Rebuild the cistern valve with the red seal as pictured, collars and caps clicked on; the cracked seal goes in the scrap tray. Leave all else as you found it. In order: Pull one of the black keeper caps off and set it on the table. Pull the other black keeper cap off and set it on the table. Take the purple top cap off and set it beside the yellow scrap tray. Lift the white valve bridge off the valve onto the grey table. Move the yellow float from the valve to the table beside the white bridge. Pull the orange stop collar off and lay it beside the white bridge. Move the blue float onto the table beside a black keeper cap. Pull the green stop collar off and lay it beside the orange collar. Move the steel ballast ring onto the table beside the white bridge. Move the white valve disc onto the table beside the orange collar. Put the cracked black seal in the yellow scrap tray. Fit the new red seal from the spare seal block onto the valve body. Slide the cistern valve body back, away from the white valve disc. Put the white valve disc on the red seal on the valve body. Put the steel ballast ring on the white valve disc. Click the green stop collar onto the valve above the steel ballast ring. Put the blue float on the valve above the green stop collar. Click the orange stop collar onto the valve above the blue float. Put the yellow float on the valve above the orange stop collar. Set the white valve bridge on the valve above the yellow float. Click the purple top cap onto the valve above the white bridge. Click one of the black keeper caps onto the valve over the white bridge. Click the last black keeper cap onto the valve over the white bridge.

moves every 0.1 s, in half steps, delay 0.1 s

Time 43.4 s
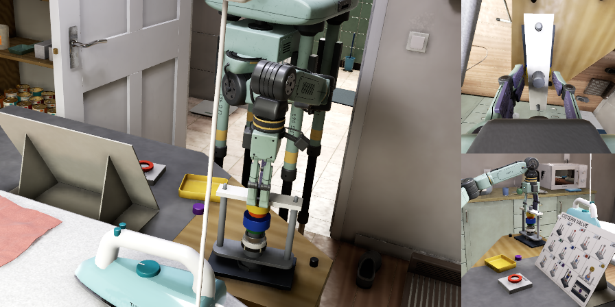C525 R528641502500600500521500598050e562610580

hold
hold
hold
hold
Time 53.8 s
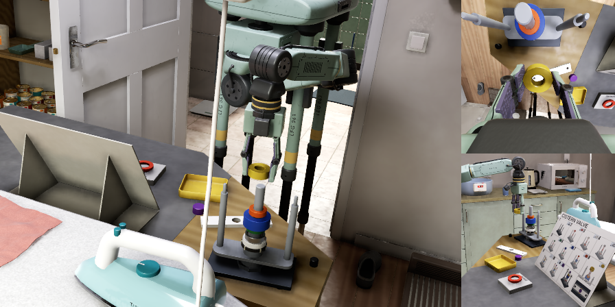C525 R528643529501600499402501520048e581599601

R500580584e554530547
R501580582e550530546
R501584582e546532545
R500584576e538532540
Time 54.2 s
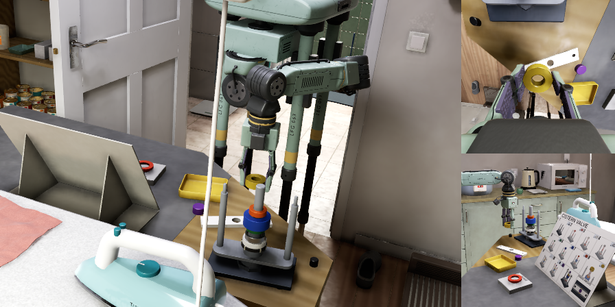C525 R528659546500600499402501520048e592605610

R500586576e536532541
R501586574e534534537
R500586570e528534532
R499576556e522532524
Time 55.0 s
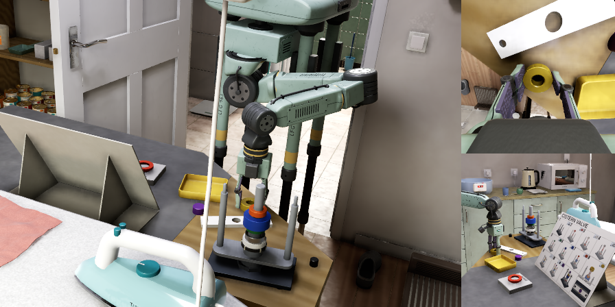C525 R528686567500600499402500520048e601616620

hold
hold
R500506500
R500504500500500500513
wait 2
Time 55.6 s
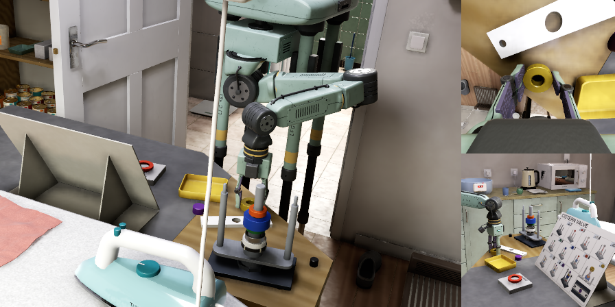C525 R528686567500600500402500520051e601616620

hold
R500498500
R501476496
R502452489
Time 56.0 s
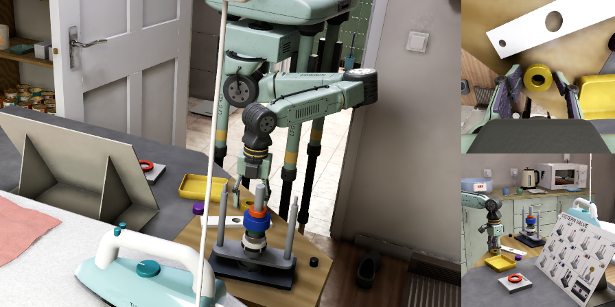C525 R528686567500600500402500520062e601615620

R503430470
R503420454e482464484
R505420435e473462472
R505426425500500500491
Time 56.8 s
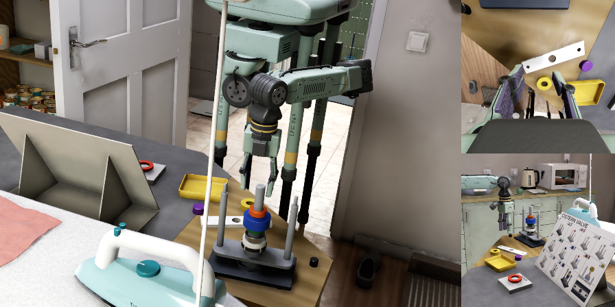C525 R530658542499600500402499520053e590605607

R504452406e450484446
R502454407e446488445
R501460419
R500468440
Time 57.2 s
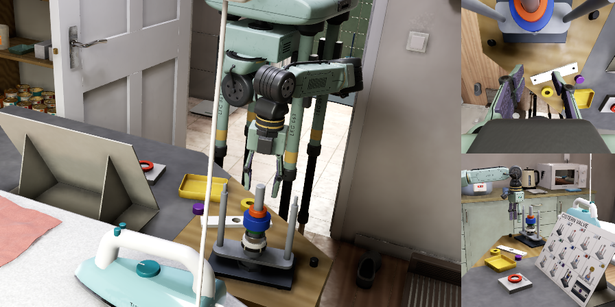C525 R530648524499600501402499520053e579602596

R500478465
R500490484
hold
hold
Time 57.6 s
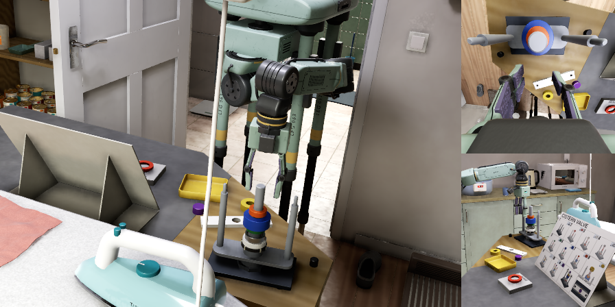C525 R530644517500600500402500520053e576602593

R500500500
hold
R499500494
R493504471
R489510445
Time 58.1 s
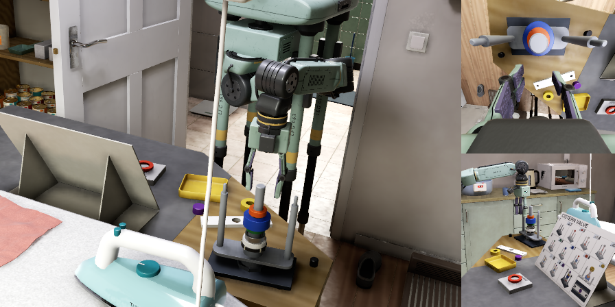C525 R530644516500600500402500520053e574602592

R486518431e443510452
R486524433
R490520457
R496514482
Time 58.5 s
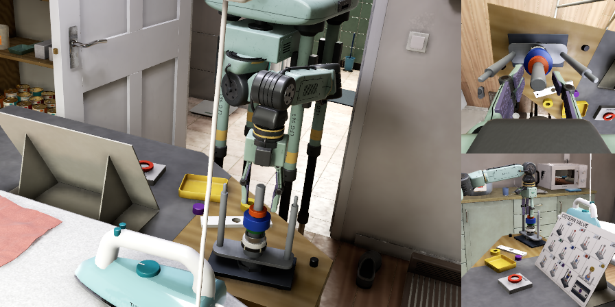C525 R528648503500600500402500520053e564605583

R501506498
hold
hold
R500500500500500500473
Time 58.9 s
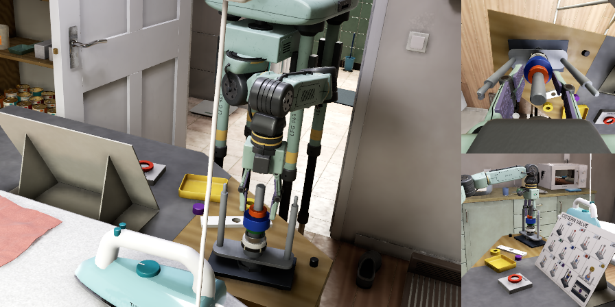C525 R527649502500600500402500520053e564606583

hold
hold
hold
hold
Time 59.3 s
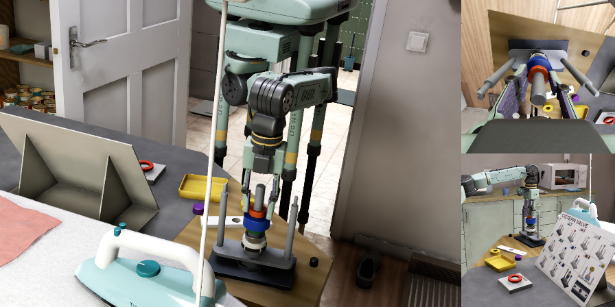C525 R527649503500600500402500520037e564606583

hold
hold
hold
R500498500
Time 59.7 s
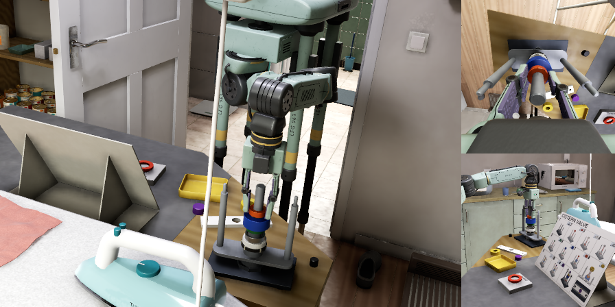C525 R527649503500600500402500520036e564606583

R500488500
R500480500
R500476500
hold
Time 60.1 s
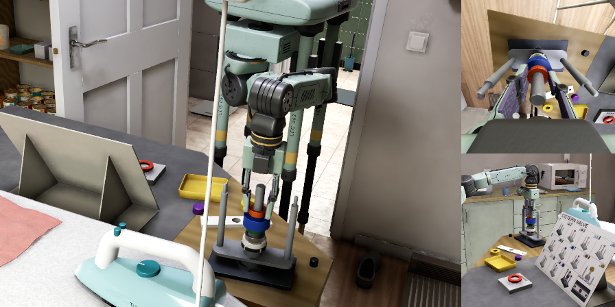C525 R527647503500600500402500520036e564605583

R500498500
hold
hold
hold
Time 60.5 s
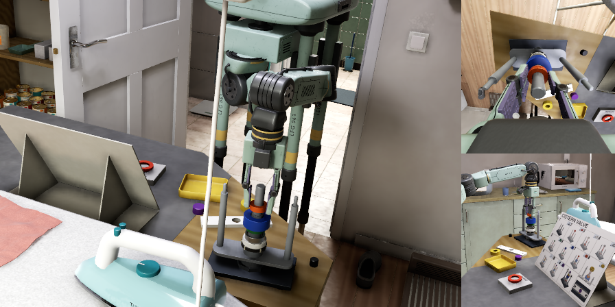C525 R527646503500600500402500520036e563605583

R500474500
R500444500
R500416500e467462500
R500412502e463458501
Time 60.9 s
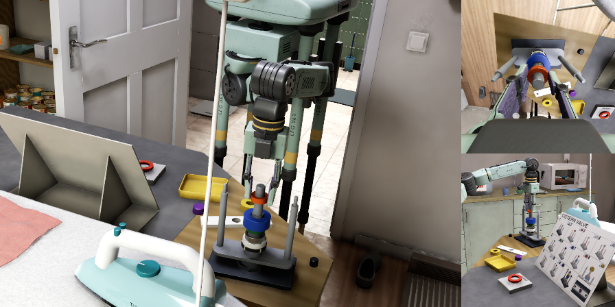C525 R527637502500600500402500520036e560601583

R504424507e474464504
R510452518
R520492534
R530528550
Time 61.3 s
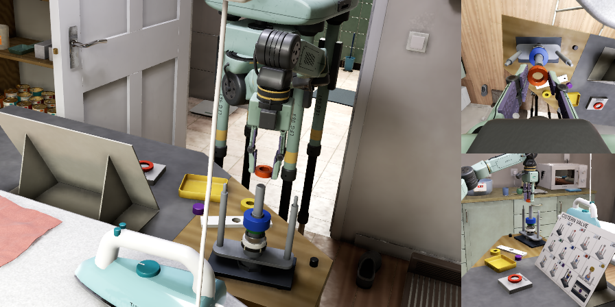C525 R529626506500600499402500520036e560595586

R537558561e590516550
R540576564e592524556
R540586564e583528556
R537588561e574534552
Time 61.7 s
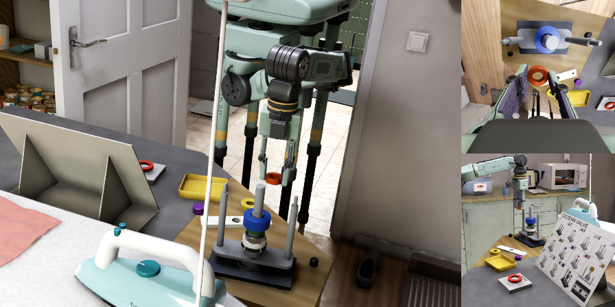C525 R537640519500600499402500520036e578600597

R534592558e565536550
R531594554
R530598550
R527596545e544542539
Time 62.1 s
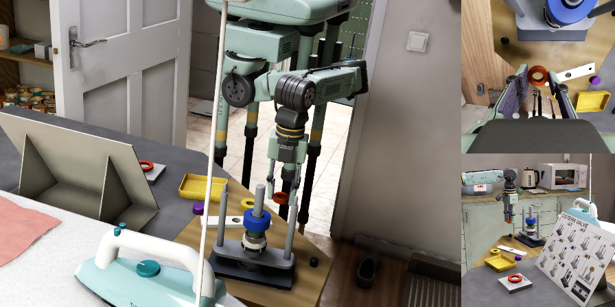C525 R544660530500600499402500520036e591608607

R526600541e537542534
R520600534e532544529
R514590523e521540518
R507572513
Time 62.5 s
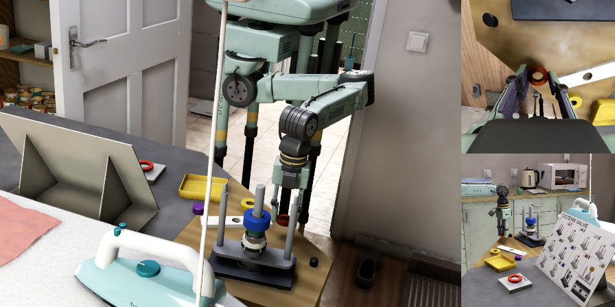C525 R548679537500600500402500520036e597617613

R506546507
R502524501
hold
hold
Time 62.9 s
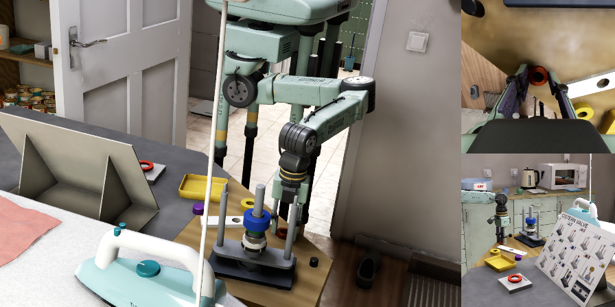C525 R549686538500600500402500520036e598620613

R500502500500502500513
hold
hold
hold
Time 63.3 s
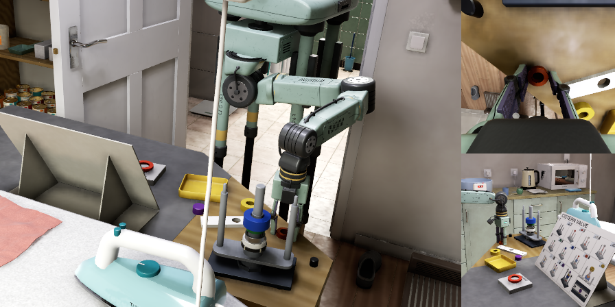C525 R549686538500600500402500521047e598620613

hold
hold
R500494498
R497474497
R492450492
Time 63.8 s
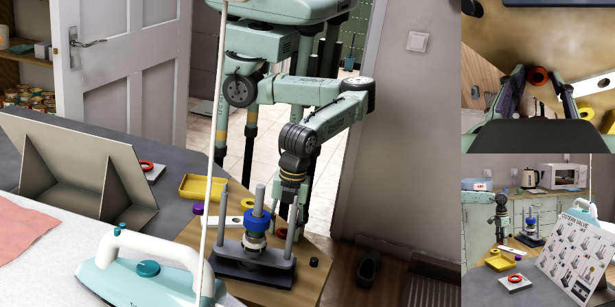C525 R549685538500600500402500521049e598620613

R481426482e478462478
R468414469500498500525e467454467
R457412459e459456456
R451416450e451462448
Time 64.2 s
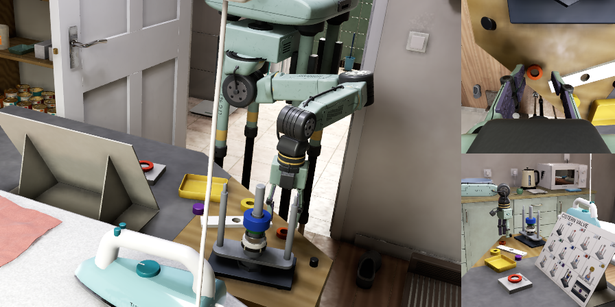C525 R544670533500600500402500520053e592611608

R448420445e441464440
R447426443e437468441
R457440451e446476453
R467452458e454482464
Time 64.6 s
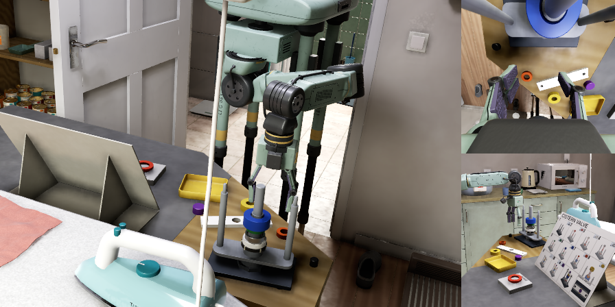C525 R534654522500600500402500520074e581605596

R483470473
R493488487
R501498496
hold
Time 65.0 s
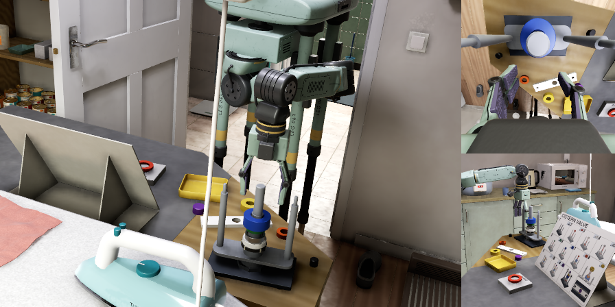C525 R530649517500600500402500520074e577604593

hold
hold
R496502482
R493506463
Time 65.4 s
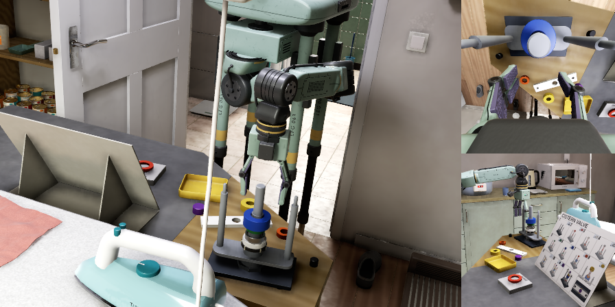C525 R530649516500600500402500520074e576604593

R488516449
R489524445
R490530451
R492532459e469512472
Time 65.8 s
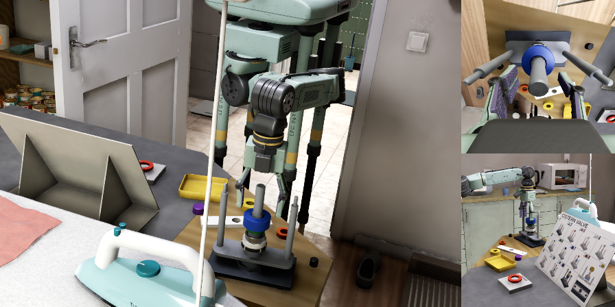C525 R528653506500600500402500520074e568608585

R494524477
R498514492
hold
hold
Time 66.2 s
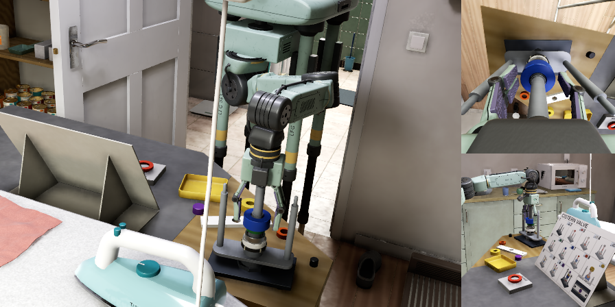C525 R528657503500600500402500520074e566609583

hold
R500500500500500500478
hold
hold
hold
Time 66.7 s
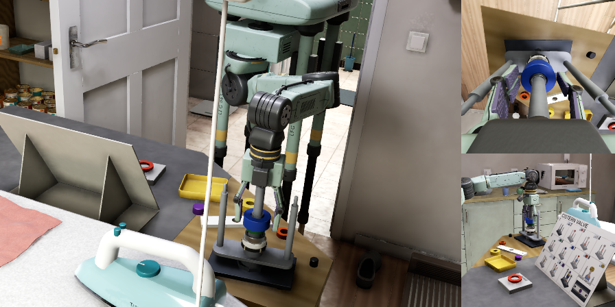C525 R528657503500600500402500520063e566609583

hold
hold
hold
R500500500500500500493
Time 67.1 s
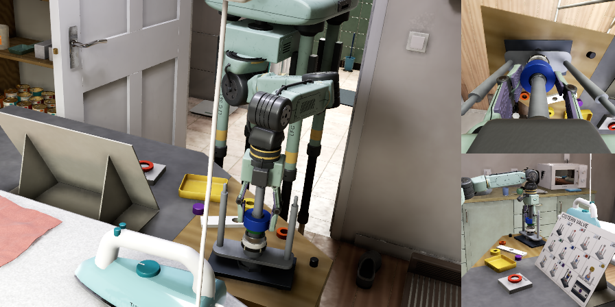C525 R528657503500600500402500520057e566609583

R500500500500500500504
hold
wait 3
R500470500
R500438500
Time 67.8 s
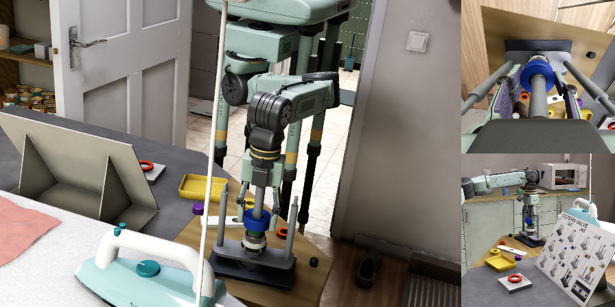C525 R528657503500600500402500520057e566608583

R500406500
R500396500e465452500
R498388499e452446499
R496388501e448450498
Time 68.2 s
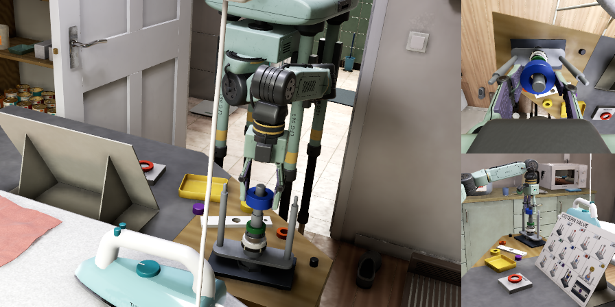C525 R528638503500600500402500520057e559599583

R489392505e444454497
R479406513e449458500
R460434522e468468504
R446470531e494482508
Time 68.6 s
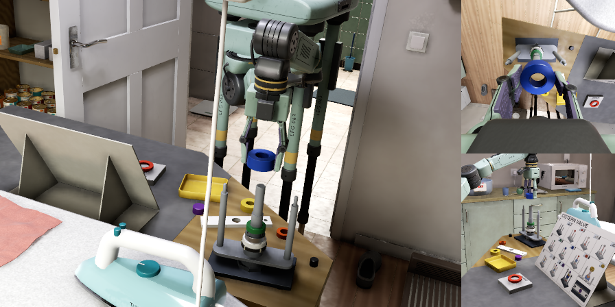C525 R524617504500600500402500520057e550591583

R433518539e518498508
R426552542e532512507
R425576540e533522502
R433588537e530528497
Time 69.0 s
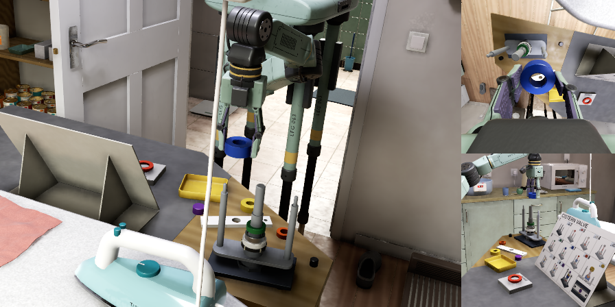C525 R510621512501600499402501520057e555592585

R442600534e527534494
R448606531e522538491
R455610525e518542488
R460612522e513544485
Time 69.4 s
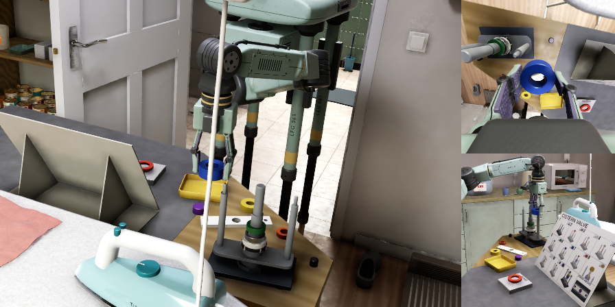C525 R498642519500600500402500520057e559600583

R467612518500502500500e511546485
R473614517e509548486
R480614513e509548487
R486614510e507552486
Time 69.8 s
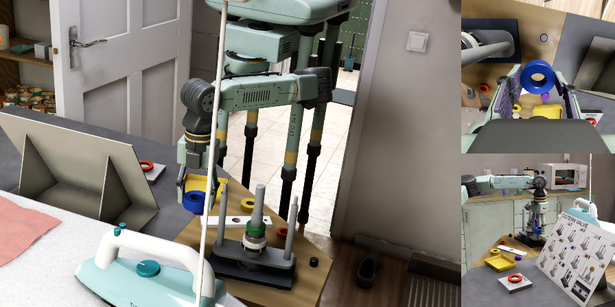C525 R492665523501600500402501521057e561609580

R491598504e506544490
R495582503
R498550500
R500526500
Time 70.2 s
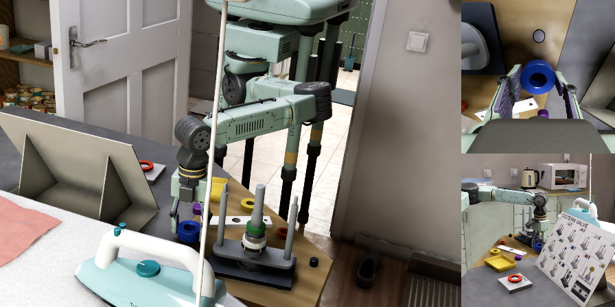C525 R490685524501600500402501521057e562617578

hold
hold
R502502500500500500513
hold
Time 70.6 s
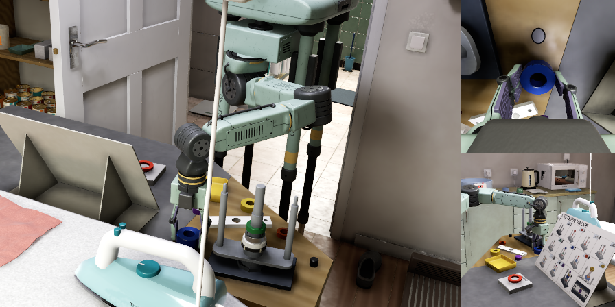C525 R490686524500600500402500521057e562618578

hold
hold
R500494500
R500474500
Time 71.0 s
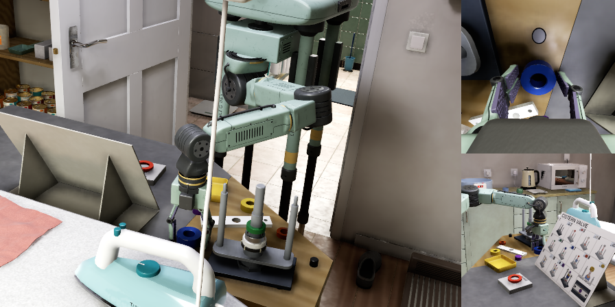C525 R490686524500600500402500521070e562618578

R504448499
R520424499e510464514
R541414500e520454524
R566420501e535460533
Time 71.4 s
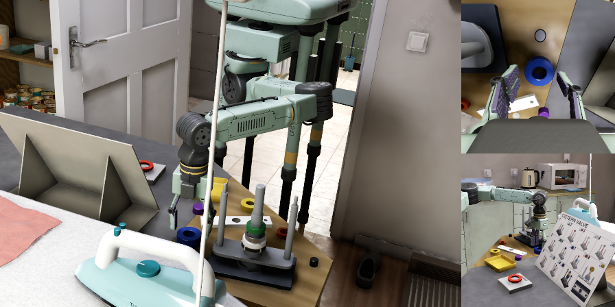C525 R493675524500600500402500521070e564611581

R584438499500500500488e546474538
R598454497e551482541
R606464495e549488540
R607470491e544492539
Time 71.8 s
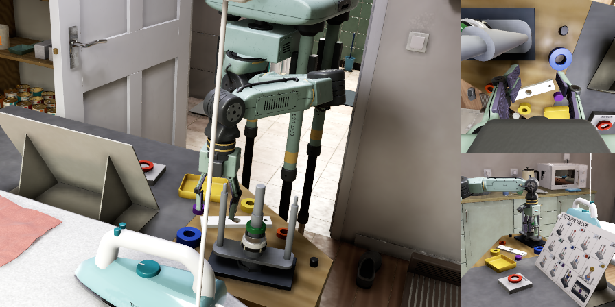C525 R511662523500600499402500521060e574607590

R599476485e534496531
R578474475e516494517
R549472472
R522480478
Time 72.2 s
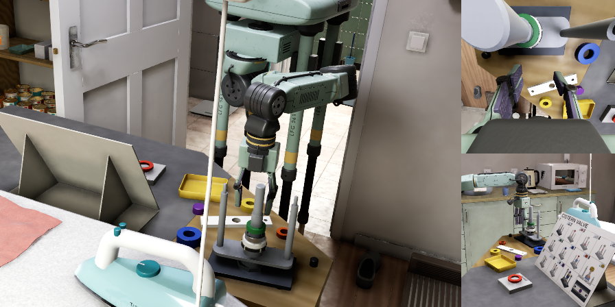C525 R529657520500600500402500521058e579606594

R505490488
hold
hold
hold
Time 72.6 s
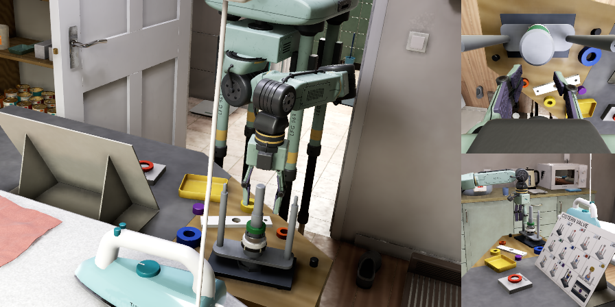C525 R530655517500600500402500521058e578606593

R495502470500498500500
R488506441
R483518428
R486524433e446516455
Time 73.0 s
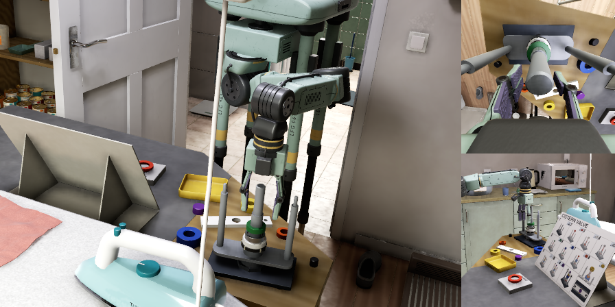C525 R528656508500600500402500520058e571608587

R492520459
R496512482
hold
hold
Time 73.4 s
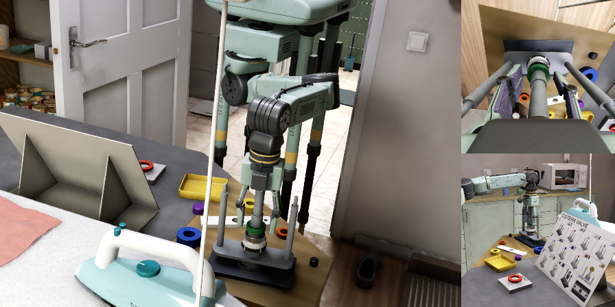C525 R528659502500600500402500520058e566610583

hold
R500500500500500500473
hold
hold
hold
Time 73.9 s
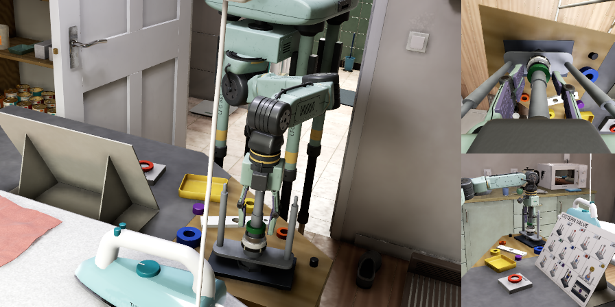C525 R528659502500600500402500520045e566610583

hold
hold
hold
hold
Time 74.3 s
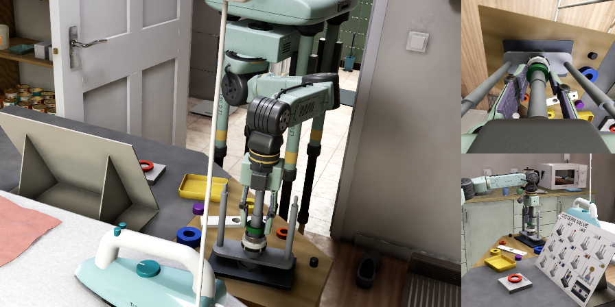C525 R527659503500600500402500520041e566610583

hold
R502490500
R502480500
R502478500
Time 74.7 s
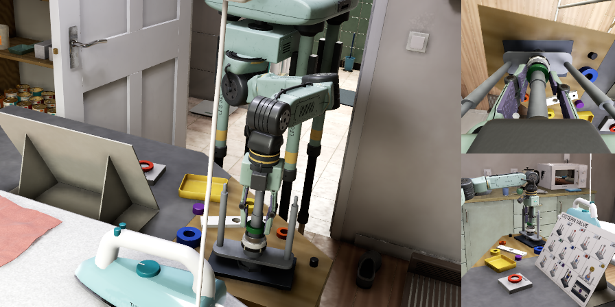C525 R527658502500600500402500520040e566609583

hold
hold
R500500500
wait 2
R500472500
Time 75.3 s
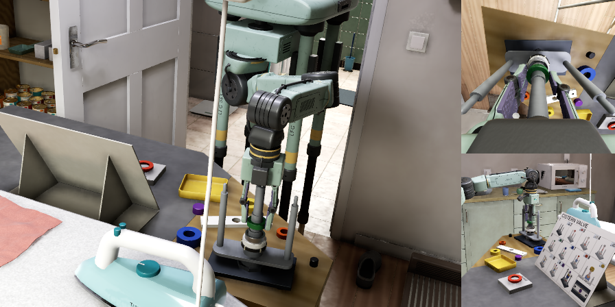C525 R527656502500600500402500520040e566609583

R500440500
R500408500e471456501
R500398500e463450501
R500396500e459452500
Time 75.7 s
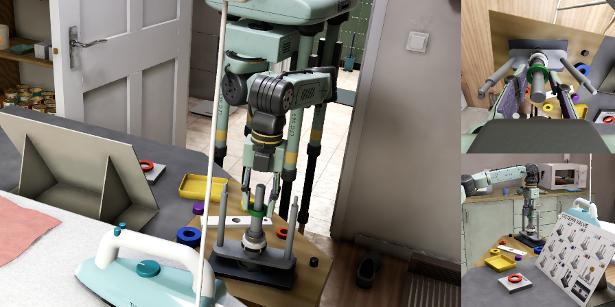C525 R528643502500600500402500520040e561601583

R500408502e463462499
R513436511
R528474522
R550516537
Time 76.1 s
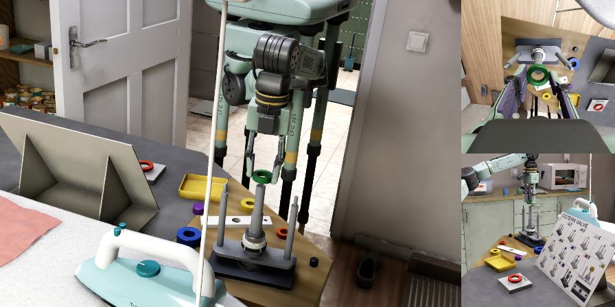C525 R529627504500600500402500520040e559596585

R563546549e588512549
R566574554e595524555
R561588549e584530552
R551598541
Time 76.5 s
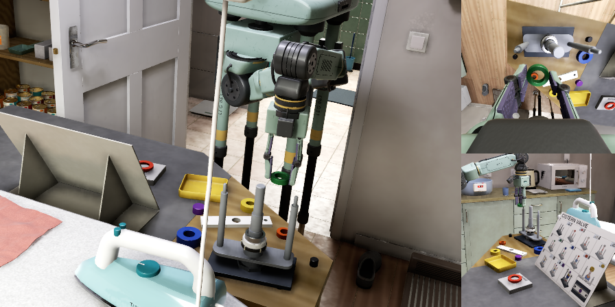C525 R541637514500600499402501520040e577600596

R545604534
R536606529e550548529
R528612524e541548525
R521614518e533550519
